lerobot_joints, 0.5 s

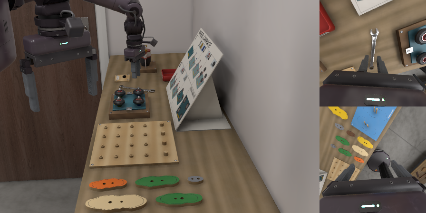R joints 158 54 -140 128 -77 33 -161, 373 -260 313, 0 0 -100, -74 -68 0, 110. L joints 86 77 -110 62 -68 10 -122, 408 623 64, 0 0 -100, -34 -94 0, 24. Torso joints 830. Base. Camera 589 -914 571, -5 92 -39, 100 4 -2
{"right_j1.pos": 157.6, "right_j2.pos": 54.0, "right_j3.pos": -140.3, "right_j4.pos": 128.3, "right_j5.pos": -77.0, "right_j6.pos": 32.6, "right_j7.pos": -161.2, "right_grip.pos": 100, "left_j1.pos": 85.8, "left_j2.pos": 76.8, "left_j3.pos": -109.9, "left_j4.pos": 61.9, "left_j5.pos": -67.7, "left_j6.pos": 10.1, "left_j7.pos": -122.3, "left_grip.pos": 22, "t1.pos": 829.7, "forward.pos": 0.0, "left.pos": 0.0, "turn_left.pos": 0.0}

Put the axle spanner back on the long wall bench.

{"right_j1.pos": 157.6, "right_j2.pos": 53.9, "right_j3.pos": -140.3, "right_j4.pos": 128.2, "right_j5.pos": -77.0, "right_j6.pos": 32.6, "right_j7.pos": -161.2, "right_grip.pos": 100, "left_j1.pos": 96.2, "left_j2.pos": 80.4, "left_j3.pos": -104.3, "left_j4.pos": 64.6, "left_j5.pos": -82.9, "left_j6.pos": 4.5, "left_j7.pos": -125.2, "left_grip.pos": 55, "t1.pos": 829.6, "forward.pos": 0.0, "left.pos": 0.0, "turn_left.pos": 0.0}
